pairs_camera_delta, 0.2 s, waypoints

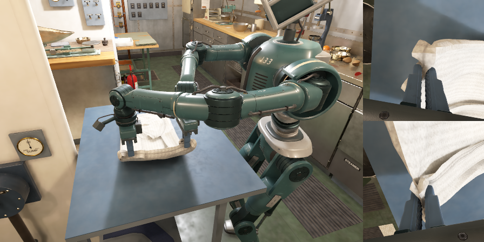R 18 82 818, 1 85 52, -29 -50 82, 6. L -174 105 762, -1 85 53, -28 -51 82, 7. Base. Camera 1490, 0 -85 -52

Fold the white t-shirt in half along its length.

R: position x=+0 y=-5 z=-5 rotation rx=-0.1 ry=+0.0 rz=+0.0 grip=+1 | L: position x=+0 y=-6 z=-5 grip=-1 | base forward=+0 left=+0 turn_left=+0.0
